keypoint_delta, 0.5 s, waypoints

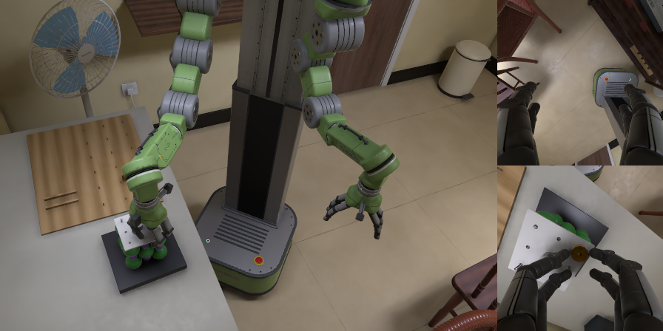R -179 1014 649, 0 100 0, 85 0 -52, 28, tips 18 -22 146, 18 22 147, -18 23 147, -18 -22 146. L 386 1006 719, 0 100 0, -93 0 37, 126, tips 18 74 147, 18 -74 147, -18 -74 147, -18 74 147. Base. Camera 1993, 6 74 67, 100 -8 0

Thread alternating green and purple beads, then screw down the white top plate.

R504500498508500488490501514t500510500i500495500m500490500r500510500 L500500500500500500500500500 B500500500
